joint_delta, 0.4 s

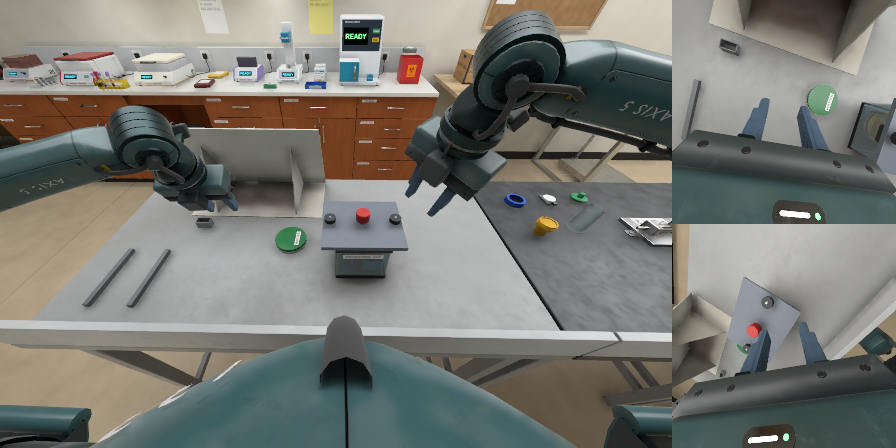R joints 103 45 -83 120 -87 92 123, 415 -139 251, 26 6 -96, -71 -66 -23, 40. L joints 88 63 -83 122 -111 83 64, 470 260 179, 43 3 -90, 8 -100 0, 40. Torso joints 465. Base. Camera 110 2 495, 70 2 -71, 3 -100 0

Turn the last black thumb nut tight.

R518538524576499498540500 B500500500
